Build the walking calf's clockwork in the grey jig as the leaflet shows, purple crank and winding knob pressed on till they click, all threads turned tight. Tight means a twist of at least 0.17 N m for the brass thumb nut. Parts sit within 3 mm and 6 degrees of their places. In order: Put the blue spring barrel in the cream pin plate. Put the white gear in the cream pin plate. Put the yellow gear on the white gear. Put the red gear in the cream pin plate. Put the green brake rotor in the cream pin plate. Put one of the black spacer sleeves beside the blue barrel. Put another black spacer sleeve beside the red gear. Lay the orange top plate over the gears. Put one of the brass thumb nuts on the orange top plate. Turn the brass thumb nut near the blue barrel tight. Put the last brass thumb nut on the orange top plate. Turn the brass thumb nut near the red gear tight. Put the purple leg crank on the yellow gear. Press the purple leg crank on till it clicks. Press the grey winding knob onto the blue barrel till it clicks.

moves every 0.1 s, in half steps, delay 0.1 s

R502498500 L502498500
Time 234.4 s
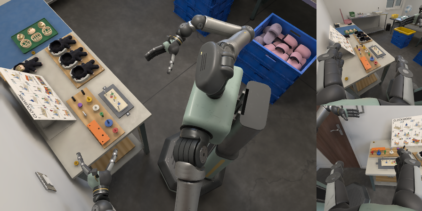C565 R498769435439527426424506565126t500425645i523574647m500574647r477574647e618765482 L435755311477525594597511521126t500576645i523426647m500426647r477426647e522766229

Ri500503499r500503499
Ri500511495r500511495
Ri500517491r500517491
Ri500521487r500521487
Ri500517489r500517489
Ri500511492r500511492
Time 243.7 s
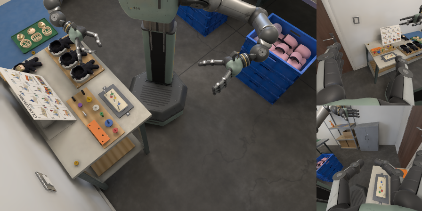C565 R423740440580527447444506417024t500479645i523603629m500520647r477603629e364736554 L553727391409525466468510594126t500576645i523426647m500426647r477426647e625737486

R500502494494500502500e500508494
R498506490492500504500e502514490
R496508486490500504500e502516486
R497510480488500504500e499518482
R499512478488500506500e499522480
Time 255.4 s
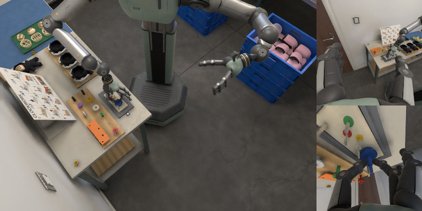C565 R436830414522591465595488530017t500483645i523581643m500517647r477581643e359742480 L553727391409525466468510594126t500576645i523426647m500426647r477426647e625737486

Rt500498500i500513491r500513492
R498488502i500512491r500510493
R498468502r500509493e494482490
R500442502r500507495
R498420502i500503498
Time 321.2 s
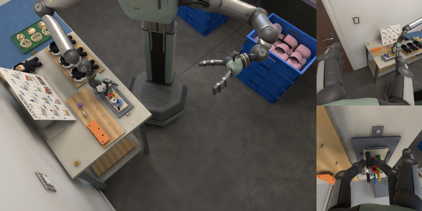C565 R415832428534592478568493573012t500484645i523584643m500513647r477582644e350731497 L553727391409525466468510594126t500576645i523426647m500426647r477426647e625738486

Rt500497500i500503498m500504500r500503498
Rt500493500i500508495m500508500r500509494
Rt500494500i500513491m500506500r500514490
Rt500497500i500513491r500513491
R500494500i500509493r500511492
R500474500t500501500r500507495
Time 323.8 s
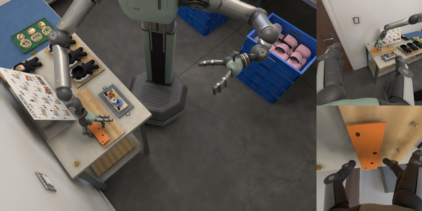C565 R409833366533590470573496569067t500457645i523600631m500541647r477601631e374739455 L553727391409525466468510594126t500576645i523426647m500426647r477426647e625738486

R498498502500502500500
hold
hold
hold
R498508502
R500518504
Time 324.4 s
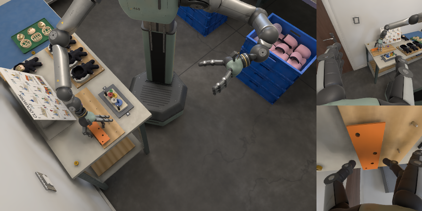C565 R409833366533590470573496568067t500457645i523601631m500541647r477601631e374739455 L553727391409525466468510594126t500576645i523426647m500426647r477426647e625738486

R500520504
R500514502t500502500i500502498m500498500r500502498
R500508502t500505500m500495500
hold
Rt500505500m500495500r500502498
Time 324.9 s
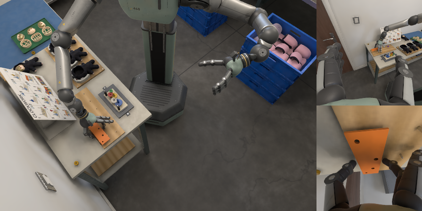C565 R409838366533590470573496568062t500459645i523600632m500539647r477601631e376741455 L553727391409525466468510594126t500576645i523426647m500426647r477426647e625738486

Rt500505500m500495500
Rt500505500m500495500
Rt500505500m500495500
Rm500494499
Rt500511498i500500499m500482496r500500499
R498496502t500519495i500497502m500470490r500497503
R498484502t500522494i500495504m500467489r500494505
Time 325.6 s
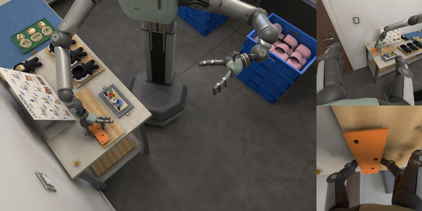C565 R409838366533590470573496568051t500464645i523598633m500533647r477599633e376741455 L553727391409525466468510594126t500576645i523426647m500426647r477426647e625738486

R500470502t500524493i500495504m500466488r500494504
R500452506i500497502r500494504
R502440512t500523494i500498502r500495503
R509434534i500498501r500493504e461472525
R520438557e451474544
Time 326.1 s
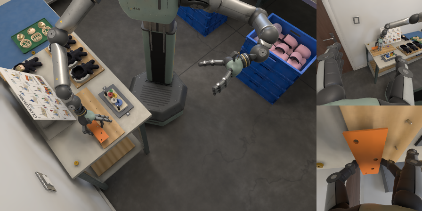C565 R410827367533590469573497568050t500465645i523591639m500532646r477590639e369736459 L553727391409525466468510594126t500576645i523426647m500426647r477426647e625738486

R527456581r500493504
R533470589r500493503
R535476593
R535476593i500504498r500495502
R533476593
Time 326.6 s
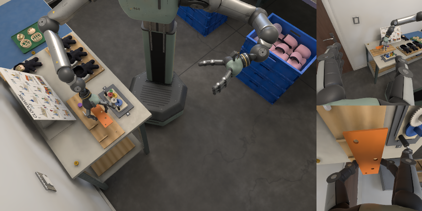C565 R418816390532590469573497568050t500465645i523585643m500532646r477580644e357733475 L553727391409525467468510594126t500576645i523426647m500426647r477426647e625738486

R535478595
R535478593
R533484587
R524506571i500499501
R516528548
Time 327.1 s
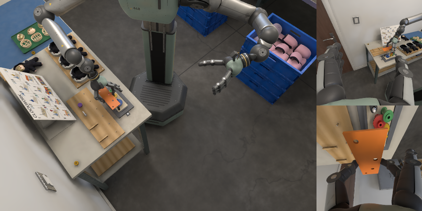C565 R427811414533589469573497568050t500465645i523589640m500532646r477578645e352731488 L553727391409525467468510594126t500576645i523426647m500426647r477426647e625738486

R509538524
R502534510i500500499
R498518502
hold
hold
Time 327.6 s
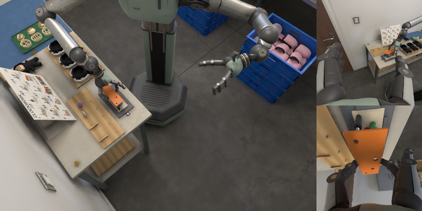C565 R429819418533589470573496568050t500465645i523585643m500532646r477578645e352734490 L553727391409525466468510594126t500576645i523426647m500426647r477426647e625738486

hold
hold
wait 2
R500508502
R500516504e504500492
R500520504e506504492
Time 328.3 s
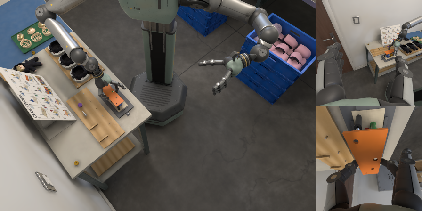C565 R429820418533590470573496568050t500465645i523584643m500532646r477578645e352734489 L553727391409525466468510594126t500576645i523426647m500426647r477426647e625738486

R498518500500500500500
R498518502
R498514502
R500508502
hold
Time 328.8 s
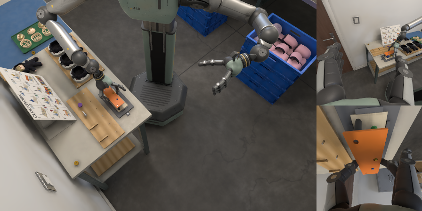C565 R429825418533590470573496568050t500465645i523584643m500532646r477578645e353735489 L553727391409525466468510594126t500576645i523426647m500426647r477426647e625738486

hold
hold
hold
hold
hold
R498510504
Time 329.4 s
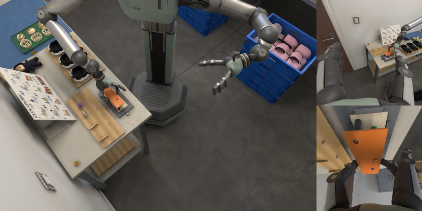C565 R429825418533590470573496568050t500465645i523584643m500532646r477578645e353736489 L553727391409525466468510594126t500576645i523426647m500426647r477426647e625738486

R498520504500502502500t500517496i500504497m500474493
Rt500506499i500501499m500491499
R500504502498500500500t500499500i500501500m500500501
Rm500500499
Rt500499500m500500499
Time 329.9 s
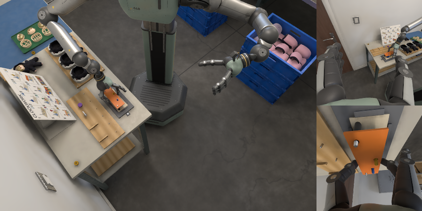C565 R429828419532590469574497568053t500464645i523582644m500534647r477578645e354737489 L553727391409525466468510594126t500576645i523426647m500426647r477426647e625738486

Rt500499500m500500499
Rt500497500i500504498m500502500r500504498
Rt500493500i500508495m500506500r500511494
Rt500494500i500509494r500517490
Rt500497500i500512491m500504500r500516490
